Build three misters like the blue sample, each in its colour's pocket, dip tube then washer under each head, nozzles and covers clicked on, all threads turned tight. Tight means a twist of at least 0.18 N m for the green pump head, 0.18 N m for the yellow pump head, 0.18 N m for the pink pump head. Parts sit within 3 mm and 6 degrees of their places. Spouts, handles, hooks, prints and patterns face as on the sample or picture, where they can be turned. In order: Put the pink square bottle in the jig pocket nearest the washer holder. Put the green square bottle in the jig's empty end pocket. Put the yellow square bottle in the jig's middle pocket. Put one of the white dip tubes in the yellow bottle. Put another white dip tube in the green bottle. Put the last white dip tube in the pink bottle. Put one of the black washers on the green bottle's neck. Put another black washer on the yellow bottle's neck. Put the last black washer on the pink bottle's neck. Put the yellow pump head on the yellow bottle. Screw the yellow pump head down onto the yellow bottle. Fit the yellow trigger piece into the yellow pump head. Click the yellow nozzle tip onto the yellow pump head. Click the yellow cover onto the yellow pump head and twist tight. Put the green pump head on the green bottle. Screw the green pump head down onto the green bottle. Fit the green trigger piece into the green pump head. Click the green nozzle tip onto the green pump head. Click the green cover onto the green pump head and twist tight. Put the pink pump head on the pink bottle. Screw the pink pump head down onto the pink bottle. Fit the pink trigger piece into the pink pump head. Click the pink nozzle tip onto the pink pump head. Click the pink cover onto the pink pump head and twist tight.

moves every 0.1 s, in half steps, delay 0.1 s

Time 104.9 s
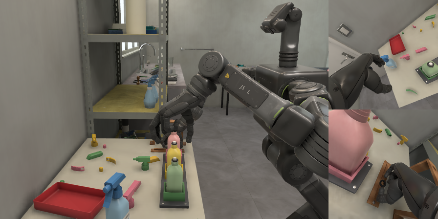C515 R511638571500600499400500503020t517522606i517572607m506543574r490540566l478539560e569550631 L507567427500600500600500497068t515495624i524412625m506411625r490460566l478461559e580551374

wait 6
R500500502t501505500i501495500
Rt501510500i501489500
Rt501510500i501488500
R502500500t500508500i500495500
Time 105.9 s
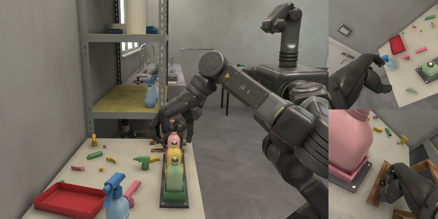C515 R510638572500600500400500503010t517529606i518564608m507543574r490540566l478539560e569550631 L507567427500600500600500497068t515495624i524412625m506411625r490460566l478461559e580551374

Rt500499500i500500499
Rt500497498i501497498m500500498r500500499l501500499
Rt500497498i501496498m500500497r500500497l501500497
Rt500501499i500495499m500500497
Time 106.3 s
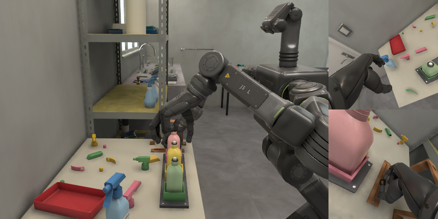C515 R511638572500600500400500503009t517528606i518562607m507543573r490540565l479539559e569550631 L507567427500600500600500497068t515495624i524412625m506411625r490460566l478461559e580551374

Ri500497500m500500497r500500497l501500497
Rm500500497r500500497
Ri501496499m500500497r500500497l500500498
Rm500500497r500500497l500500498
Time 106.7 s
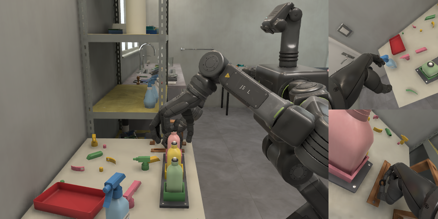C515 R511638572500600500400500503009t517528607i518561608m507543569r491540561l479539556e569550631 L507567427500600500600500497068t515495624i524412625m506411625r490460566l478461559e580551374

Rm500500497r500501498l500501498
R500498500
R500484500m500501498r499501499l500501499
R498466498
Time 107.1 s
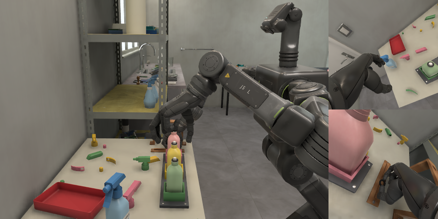C515 R511638572500600500400500503009t517528607i518561608m507544566r491540559l479540553e569550631 L507567427500600500600500497068t515495624i524412625m506411625r490460566l478461559e580551374

R486438486
R469416469r500501499l500501499
R456398445500504500500e455448467
R456392429500508500500e440440452
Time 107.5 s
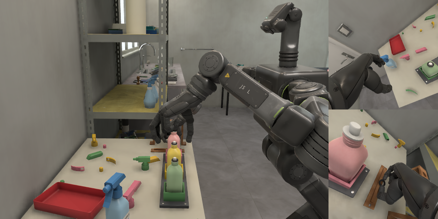C515 R507625568500600500400500503009t517528607i518561608m507545565r490541558l478541552e566543629 L507567427500600500600500497068t515495624i524412625m506411625r490460566l478461559e580551374

R467386417500512500500e438440446
R489388414500514500500e446442444
R524402419500514500500e456446445
R548422430500512500500e469452457
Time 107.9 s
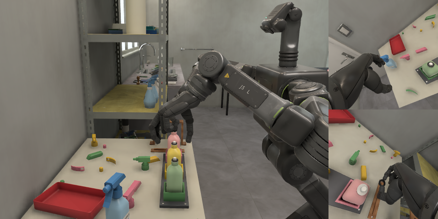C515 R502603551500600500401500512009t517528607i518561608m507545565r490542558l478541552e555531618 L506567427500600500600500497068t515495624i524412625m506411625r490460566l478461559e580551374

R553464454500508500500e479474469
R539490475
R524508491500502500500
R512506498
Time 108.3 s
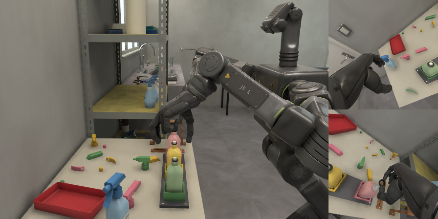C515 R510596543499600500401499517009t517528607i518561608m507545565r490542558l478541552e552528614 L507567427500600500600500497068t515495624i524412625m506411625r490460566l478461559e580551374

hold
hold
R502500502
hold
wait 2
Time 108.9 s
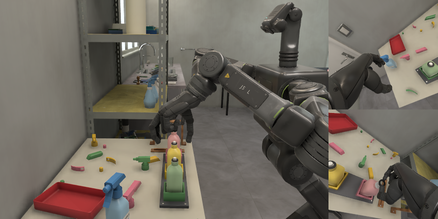C515 R511597542499600500401499517009t517528607i518561608m507545565r490542558l478541552e552528614 L507567427500600500600500497068t515495624i524412625m506411625r490460566l478461559e580551374

R502510504498500496500
R502522504
R502532504498500496500
R500530502
R500518502
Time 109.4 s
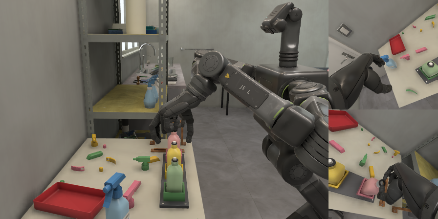C515 R511602543502600499401502517009t517528607i518561608m507545565r490542558l478541552e551531614 L507567427500600500600500497068t515495624i524412625m506411625r490460566l478461559e580551374

hold
hold
hold
hold
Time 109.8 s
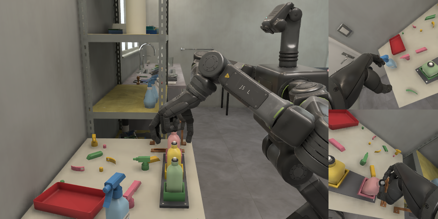C515 R511604543502600499401502517009t517528607i518561608m507545565r490542558l478541552e551532614 L507567427500600500600500497068t515495624i524412625m506411625r490460566l478461559e580551374

Rt500501499i500498499
R502496500t500501500i500499500
Rt500499500i500501500
R502494502t500498500i500502500
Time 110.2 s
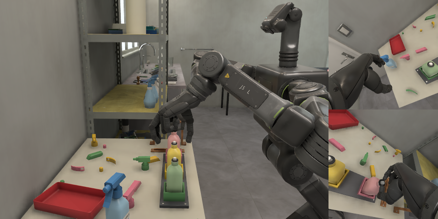C515 R511603543502600499401502517009t517529607i518561608m507545565r490542558l478541552e551532614 L507567427500600500600500497068t515495624i524412625m506411625r490460566l478461559e580551374

R502488502t500497500i500503500
R502478502t499494501i499508500m500499504r500500503l500499502
R500472502t500497500m500500506r500500504l501497503
R500470502m500500506r500499503l501498504
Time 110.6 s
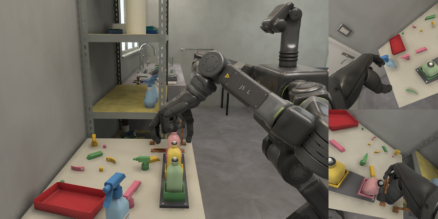C515 R511600543502600499401502517018t517523607i518568608m507544568r490541560l478540554e552530614 L507567427500600500600500497068t515495624i524412625m506411625r490460566l478461559e580551374

R502480502t500501499m500500505r500500502l501498503
Rm500499504r500500502l500500502
Rr500500502l500500502
Rr500500502
Rr500500502l500500502
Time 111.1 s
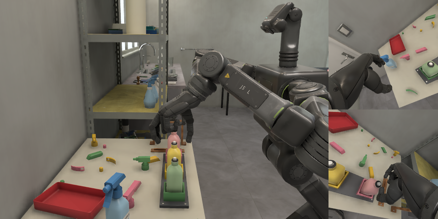C515 R511598543502600499401502517017t517524606i517570608m507543574r490541564l479539558e552529615 L507567427500600500600500497068t515495624i524412625m506411625r490460566l478461559e580551374

Rt500499501i499501502m500500501
Rt501494508i499509510m499501511
Rt501482517i501522517m498510532
Rt501471515i503529512m499538546r500499501
Rt498472507i506523504m501559536
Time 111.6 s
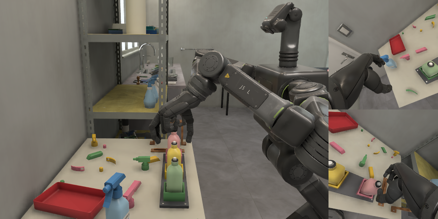C515 R511598543502600499401502517042t518511620i517588624m505548599r490541565l478539559e552529615 L507567427500600500600500497068t515495624i524412625m506411625r490460566l478461559e580551374

Rt498484501i506511500m502545516
Rt498493498i504504499m501527501
Rt499498499m500510499
hold
